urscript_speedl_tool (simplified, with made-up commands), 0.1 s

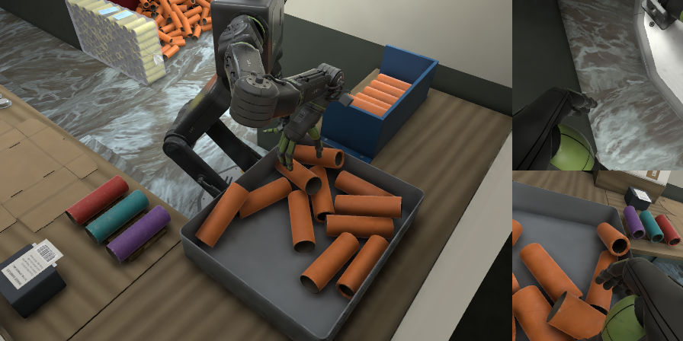R 123 750 780, 15 95 -26, -88 1 -47, 80, tips 15 0 124, 21 94 126, 4 94 125, -13 95 122, -28 95 107. L 76 1330 1545, -63 72 30, -74 -67 7, 96, tips 15 12 123, 21 -106 124, 4 -106 125, -13 -107 122, -28 -104 102. Base. Camera 1685, -1 71 70, 100 1 0

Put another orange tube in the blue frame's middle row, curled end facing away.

right: speedl(in_tool([-0.020, -0.001, 0.142, 0.00, 0.00, 0.00]), a=5)
right: rq_move(68)
right: set_thumb([0.000, 0.010, 0.000])
right: set_index([0.000, -0.012, 0.000])
right: set_middle([0.000, -0.010, 0.000])
right: set_ring([0.000, -0.011, 0.000])
right: set_little([0.000, -0.010, 0.005])
left: speedl(in_tool([0.000, 0.000, 0.000, 0.00, 0.00, 0.00]), a=5)
left: rq_move(0)
left: set_thumb([0.000, 0.000, 0.000])
left: set_index([0.000, 0.000, 0.000])
left: set_middle([0.000, 0.000, 0.000])
left: set_ring([0.000, 0.000, 0.000])
left: set_little([0.000, 0.000, 0.000])
set_base([0.000, 0.000, 0.00])
